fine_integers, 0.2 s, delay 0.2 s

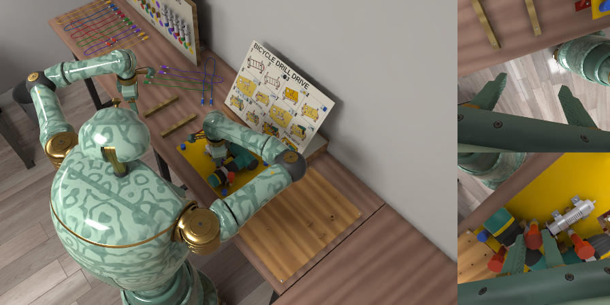R 393 -69 147, 0 0 -100, 70 71 0, 25. L 407 302 226, 0 -1 -100, -78 -62 0, 81. Base. Camera -256 -516 1349, 48 29 -83, 52 -85 0
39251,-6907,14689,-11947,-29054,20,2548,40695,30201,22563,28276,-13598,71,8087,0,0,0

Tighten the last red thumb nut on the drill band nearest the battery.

39216,-6947,14745,-23150,-21217,13,1644,40668,30174,22595,28278,-13600,76,8087,-6,5,3
